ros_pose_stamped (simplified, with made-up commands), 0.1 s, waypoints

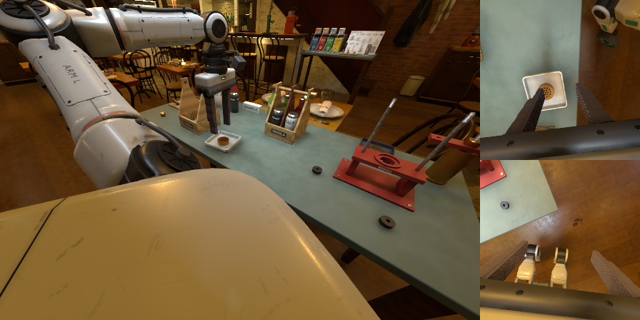R 434 -76 243, 0 0 -100, 0 -100 0, 128. L 206 572 111, 0 -1 -100, -78 -63 1, 64. Base. Head 70 40. Camera 99 80 375, 26 72 -64, 94 -34 0
right_pose: {position: {x: 0.4337, y: -0.0757, z: 0.2429}, orientation: {x: -1.000, y: 0.000, z: 0.000, w: 0.000}}
right_gripper: {position: 0.1280}
left_pose: {position: {x: 0.2059, y: 0.5717, z: 0.1112}, orientation: {x: 0.902, y: -0.432, z: 0.000, w: 0.005}}
left_gripper: {position: 0.0635}
base: {forward: 0.0000, left: 0.0000, turn_left: 0.000}
head: {pan: 1.224, tilt: 0.699}

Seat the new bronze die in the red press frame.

right_pose: {position: {x: 0.4338, y: -0.0756, z: 0.2428}, orientation: {x: -1.000, y: 0.000, z: 0.000, w: 0.000}}
left_pose: {position: {x: 0.2181, y: 0.6072, z: 0.0886}, orientation: {x: 0.902, y: -0.433, z: 0.001, w: 0.004}}
base: {forward: 0.0000, left: -0.0001, turn_left: 0.000}
head: {pan: 1.209, tilt: 0.696}
